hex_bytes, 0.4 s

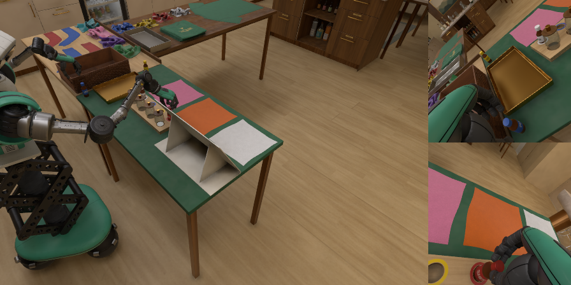R -225 872 1181, -1 100 0, 95 1 30, 13, tips 14 33 125, 24 59 125, 6 64 126, -10 42 56, -22 42 51. L -776 800 1373, -1 100 1, -75 0 -67, 41, tips 15 -19 124, 21 -75 125, 4 -75 125, -12 -76 122, -27 -78 110. Base. Camera 1792, 1 69 72, 100 -2 0

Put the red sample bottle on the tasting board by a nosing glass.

800800800800800800BC08057977FE8038638038008618048017F281D7FB80981080080080080080080090E800800800800800800800800800800800800800800800800800800
